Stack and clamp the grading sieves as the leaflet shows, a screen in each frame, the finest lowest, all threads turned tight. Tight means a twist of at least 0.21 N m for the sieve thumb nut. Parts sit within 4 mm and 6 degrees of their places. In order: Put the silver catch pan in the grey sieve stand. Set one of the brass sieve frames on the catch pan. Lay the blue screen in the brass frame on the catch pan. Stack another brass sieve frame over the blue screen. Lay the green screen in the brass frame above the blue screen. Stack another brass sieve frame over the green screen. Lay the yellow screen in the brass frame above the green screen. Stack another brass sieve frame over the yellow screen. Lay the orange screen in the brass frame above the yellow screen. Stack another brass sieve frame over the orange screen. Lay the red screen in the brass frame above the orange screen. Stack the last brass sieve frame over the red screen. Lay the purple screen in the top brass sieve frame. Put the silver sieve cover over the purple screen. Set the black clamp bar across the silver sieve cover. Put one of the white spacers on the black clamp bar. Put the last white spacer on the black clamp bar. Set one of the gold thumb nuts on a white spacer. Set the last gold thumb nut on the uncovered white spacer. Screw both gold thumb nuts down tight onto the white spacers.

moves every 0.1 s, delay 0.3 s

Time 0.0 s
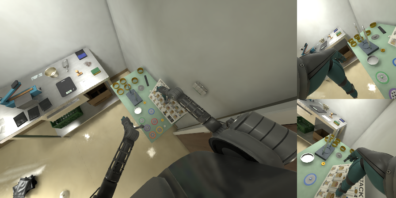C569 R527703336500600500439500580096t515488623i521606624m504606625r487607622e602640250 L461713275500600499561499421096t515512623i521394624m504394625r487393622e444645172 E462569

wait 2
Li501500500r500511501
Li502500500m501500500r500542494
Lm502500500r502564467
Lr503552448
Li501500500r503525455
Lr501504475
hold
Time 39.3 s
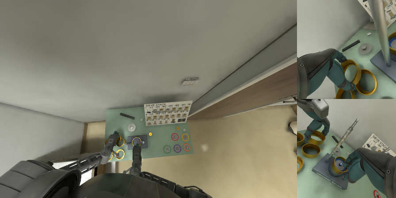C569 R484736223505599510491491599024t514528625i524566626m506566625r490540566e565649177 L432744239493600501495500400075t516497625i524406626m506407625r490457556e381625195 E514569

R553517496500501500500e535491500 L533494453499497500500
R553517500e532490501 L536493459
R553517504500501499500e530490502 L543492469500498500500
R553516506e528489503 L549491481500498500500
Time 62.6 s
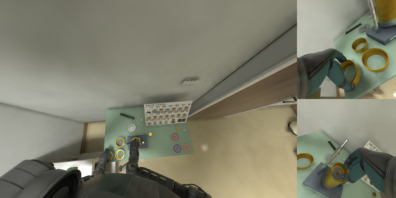C569 R476721232507599511490489599023t515528624i524566625m506566626r490540563e562650177 L416751209493600499509500400075t515498625i524408626m507408625r490457556e382621186 E514569

R550515483500503500500e539489491 L553476498500505500500e509503491
R553516489500503500500e540488496 L555478498500505500500
R554517495e539487499 L555480501500505500500
R555517498500502500500e537486500 L555480503500505499500
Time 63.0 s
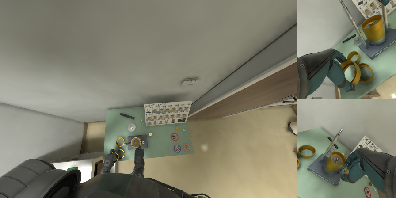C569 R488723221506599510493490599024t515528624i524566626m506566625r490540566e571647172 L432739208493600500504500400075t515498625i524408626m507408625r490457556e383618182 E514569

R554517501 L553480509
R554517503500501500500 L552480516
R554517504 L547481526501498500500
R555517505500501500500 L541481535501495500500
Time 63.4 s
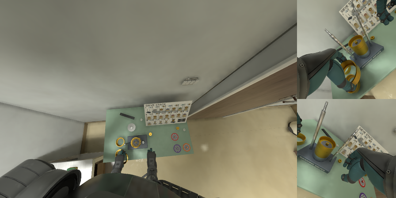C569 R513730218507599510496490599024t515527624i524566626m506566625r490540566e591640171 L457730209493600500496500400075t515498625i524408626m507408625r490457556e391623177 E514569

R554516506e526484506 L529484543500493500500
R554516507e524484507 L515489549500492500500
R554516508e521485507 L502494545500493500500
R553516506e518486505 L496497534500494500500
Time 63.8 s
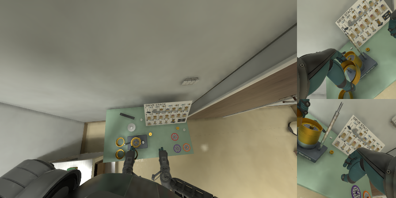C569 R535737220506599509497491600024t515527624i524566626m506566625r490540566e603633172 L476722221493600500500500400075t515498625i524408626m507408625r490457556e403629175 E514569

R554516506e516487505 L495499519
R554516506501499500500e514488506 L497500509
R554515507501498500500
R554515506500497500500
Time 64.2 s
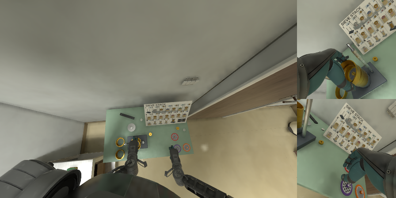C569 R557743223507599509497491600024t515527624i524566626m506566625r490540566e611627174 L477720237493600499509500400075t515498625i524408626m507408625r490457556e406633178 E514569

R553514507500497500500
R551514507500497500500
R542512506500497500500
R531508504
